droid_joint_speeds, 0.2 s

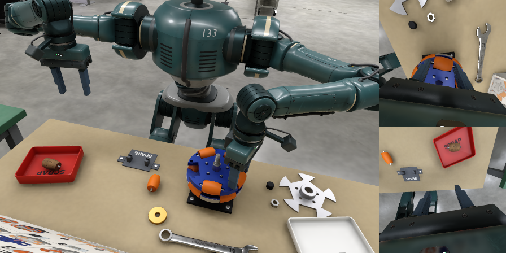R joints 104 68 -78 128 -70 106 -127, 326 -263 1021, 0 0 -100, 17 -99 0, 58. L joints 93 54 -92 118 -88 90 -46, 398 210 905, 0 1 -100, 94 -34 0, 58. Torso joints 328. Base. Camera 837 174 1369, -78 -17 -61, -25 97 5

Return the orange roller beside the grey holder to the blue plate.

[0.00, 0.00, 0.00, 0.00, 0.00, 0.00, 0.00, 0.47, 0.10, -0.01, 0.08, -0.01, 0.13, 0.11, 0.03, 0.47, 0.000, 0.000, 0.000, 0.00]
